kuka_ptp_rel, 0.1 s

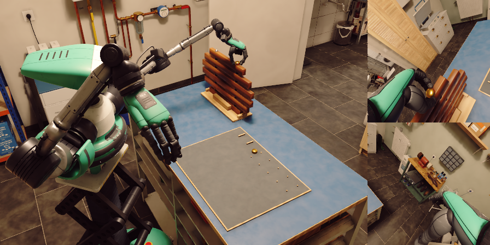R joints 151 50 -96 80 -92 113 -130, 431 -321 594, 0 0 -100, 88 -48 0, 96, tips 15 -12 123, 21 106 124, 4 106 125, -13 107 122, -28 104 102. L joints 74 82 -39 58 75 -78 -9, 444 703 316, 0 1 -100, -94 -34 0, 23, tips 16 -28 124, 23 -66 125, 6 -66 125, -10 -40 61, -21 -39 55. Torso joints 310. Base. Camera 691 -889 1096, -27 77 -58, 95 30 -5

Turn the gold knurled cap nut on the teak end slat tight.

L: PTP_REL {A1 -0.06, A2 -0.68, A3 -0.57, A4 2.89, A5 -7.56, A6 -2.98, A7 13.87}
L: GRIP(24.8)
